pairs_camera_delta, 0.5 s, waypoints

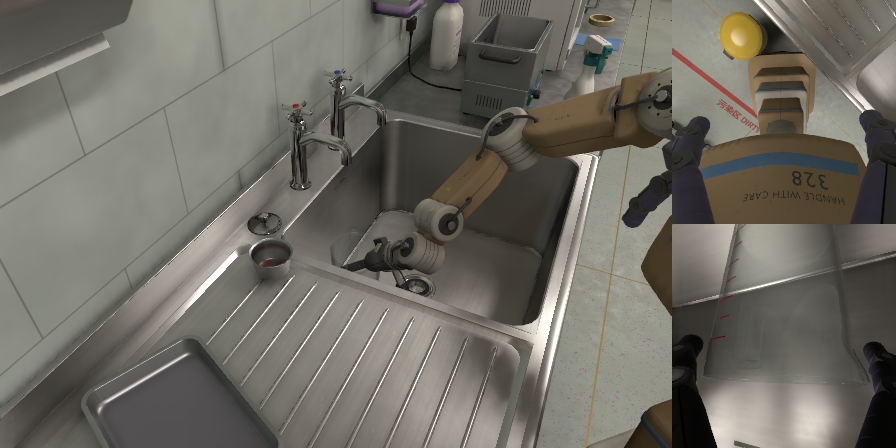R 50 78 1209, -47 10 88, -80 38 -47, 126, tips 0 -78 144, 0 78 144. L 317 35 469, 1 78 63, -31 -59 74, 126, tips 0 75 146, 0 -74 147. Camera 1560, -1 -78 -63

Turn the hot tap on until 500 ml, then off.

R: position x=+27 y=-15 z=-67 rotation rx=+0.1 ry=+0.0 rz=+0.0 thumb thumb_x=+0 thumb_y=+12 thumb_z=+2 index index_x=+0 index_y=-11 index_z=+2 | L: position x=+1 y=-1 z=-1 rotation rx=+0.0 ry=-0.1 rz=+0.1
